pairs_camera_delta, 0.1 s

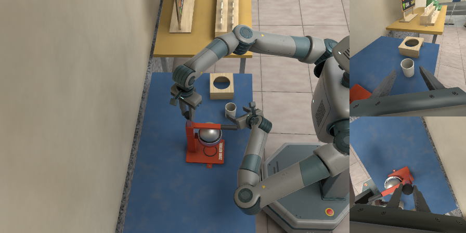R 59 -6 1503, 9 56 83, -75 -51 43, 34. L 316 -21 1756, -26 -24 94, 91 -39 15, 82. Base. Camera 1581, -10 -55 -83

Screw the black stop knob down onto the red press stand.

R: position x=+2 y=-2 z=+1 rotation rx=+3.9 ry=+20.7 rz=+30.1 grip=-5 | L: position x=+0 y=+0 z=+0 rotation rx=-0.1 ry=+0.0 rz=+0.0 | base forward=+0 left=+0 turn_left=+0.0
